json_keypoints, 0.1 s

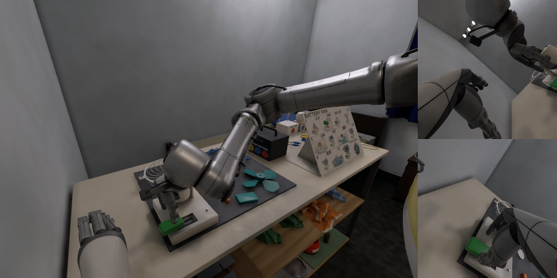R 567 80 109, -1 -1 -100, 96 -28 -1, 29, tips 13 19 134, 17 82 136, 7 47 80, -11 44 72. L 544 258 156, 81 -3 -59, -56 28 -78, 104, tips 9 10 133, 25 -112 135, 7 -113 135, -11 -113 131. Base. Camera 210 315 507, 60 -69 -39, -76 -65 -1
{"right": {"points": [568.5, 81.2, 229.2, 543.5, 87.2, 109.4, 590.8, 73.5, 109.0], "thumb": [13.4, 19.2, 134.3], "index": [16.6, 82.2, 135.6], "middle": [6.7, 47.0, 79.9], "ring": [-10.6, 43.6, 71.6]}, "left": {"points": [447.1, 260.7, 226.9, 509.3, 275.1, 108.0, 578.5, 240.0, 204.3], "thumb": [8.8, 9.9, 133.1], "index": [24.9, -112.4, 134.9], "middle": [6.5, -112.6, 135.3], "ring": [-11.4, -113.2, 131.3]}, "base": [0.0, 0.0, 0.000]}

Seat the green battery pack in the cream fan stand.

{"right": {"points": [571.5, 82.9, 223.2, 547.2, 89.0, 103.3, 594.9, 75.6, 103.1], "thumb": [13.9, 18.8, 134.4], "index": [16.6, 82.4, 135.6], "middle": [6.0, 47.1, 80.1], "ring": [-10.6, 43.7, 71.7]}, "left": {"points": [446.9, 260.2, 227.1, 509.2, 274.8, 108.2, 578.4, 239.4, 204.5], "middle": [6.5, -112.5, 135.3]}, "base": [0.1, 0.1, 0.000]}
